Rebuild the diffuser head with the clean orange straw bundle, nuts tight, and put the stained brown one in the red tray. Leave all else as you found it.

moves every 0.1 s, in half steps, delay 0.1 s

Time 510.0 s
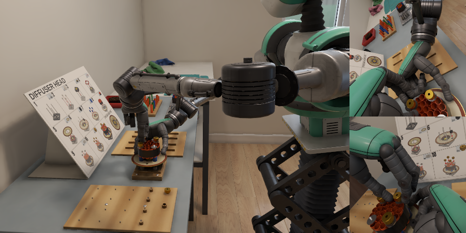C520 R478604461491549413400499509047t517504625i515589626m506544574r490540566l479539559e557579569 L472591460500600499522499402020t515470624i524435625m506436625r490459560l479460555e534531377

L500498500502418501500l500500502
L500498500502420501500
Rt498498499i499499500 L500500500500422500500r500500502e501450511
L498500499500420500500l500500502
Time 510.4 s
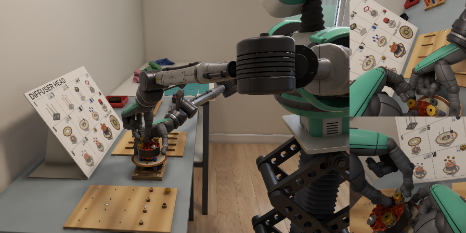C520 R478604461492549413400500509047t517504625i515589625m506544574r490540566l479539559e557579569 L473591460500600499567500425021t516471624i523435625m507435625r490461564l478460557e537523376

L497498500500412500500e485468537
Rt498499500 L500502500500404500500r500499501
L497500500500396500500l501500501e469480565
Rt499500500 L497500500498384499500
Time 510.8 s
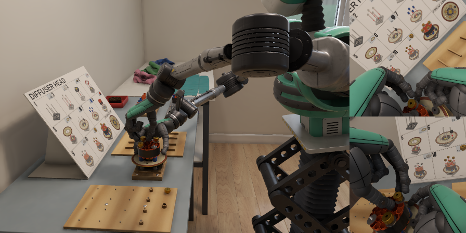C520 R478604461492549413400499509048t517503624i515589625m506544574r490540566l479539559e557579568 L473591460500600500599500486021t516471624i523435625m507435625r490460565l478460559e532516385

L497500500497376500500e458496603
Rt499501500 L502502501497374500500e461504611
Rt499501500 L502502501497374500500l500501500
L500500503498372499500t499501500
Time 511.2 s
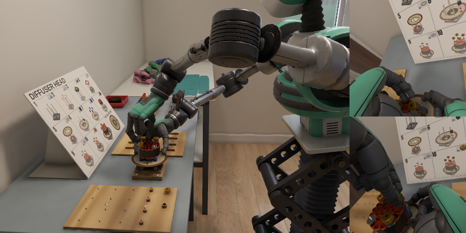C520 R478604461492549413400499509048t518504624i515589625m506544574r490540566l479539559e557579568 L472591460499600500575500566021t515471624i523435625m507435625r490460566l479460559e525516406

Rt499502500 L503502503500372497500e480540595
L506504500500374497500m499500500
Ri498499501 L506504500500374497500t500495500i500505500m499504501
L504504501501374498500e498546571
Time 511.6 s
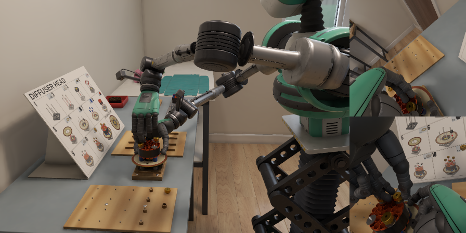C520 R478604461492549413400499509047t518504624i516589625m506544574r490540566l479539559e557580569 L473591460499600500495500600021t515472624i523435625m507436625r490460566l479461559e521525423

L503504500501402498500t500495500i500505500m500505500
Rt499502501 L502500501500450500500t500498499i500501499m500500499
Lt501494498i500501499m500501499r500500499l500500499
Ri497499499 Lt502489496i499503498m500503498r500500497l501500497
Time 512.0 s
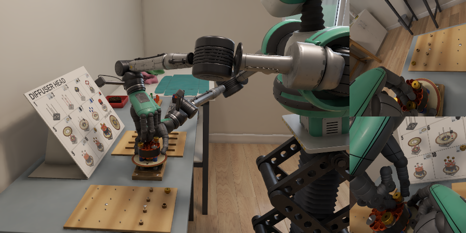C520 R478604461491549413400499509046t517505624i515588626m506544574r490540566l479539559e557579568 L473592461500600500442500582013t515468624i523440625m506440625r490460566l479461559e521530430

L498500499t502486496i499505499m500505498
Rt499500500 Lr500500497l501499497
Ri498500499 Li500504499r500500497l501499497
L500500497500530500500i500505498m499504498e501478490
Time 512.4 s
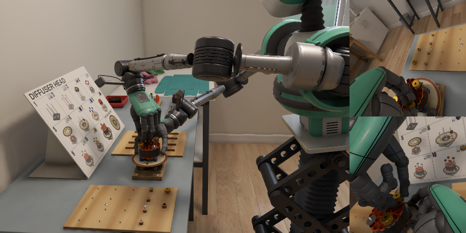C520 R478604461491549413400499509045t518506625i515588626m506544574r490540566l479539559e557579568 L473592461500600500442500582009t515466624i523442625m506442624r490460563l479461556e521530430

Rt499499499 L498500496500578500500t501488496r500500497l500500498
L498498496500614500500t501488496i499505499m500505499r500500497l500500498
Ri498500500 L500498494498624499500m500504499l500500498e507444433
Rt499498500 L500498494498626499500i499503499r500499498l500499498
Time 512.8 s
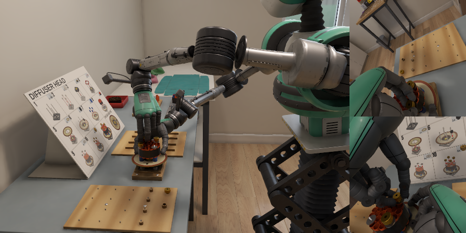C520 R478604461492549413400499509045t518506624i515589625m506544574r490540566l479539559e557579568 L473592461500600500496500600008t516465624i523443624m506443624r490460559l479460553e522520421

L500500494498626499500t500487496
L497498495501626498500e522464406
L497498495501626498500m500502499r499499499l500499499
L498498496501626498500e536480392
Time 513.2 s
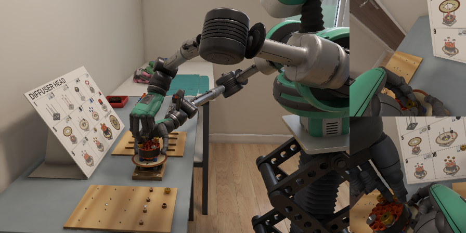C520 R478604461492549413400499509047t518505624i515589625m506544574r490540566l479539559e557579569 L473591460501600500575500566008t516466624i523443624m506444624r491459558l479459552e526513402

L498500496502626501500
Ri498499500 L498500496502620501500t498487496i499505499r500499499e540508403
L498500496502610501500
L497498497502602501500i499508498m500503499r500498499
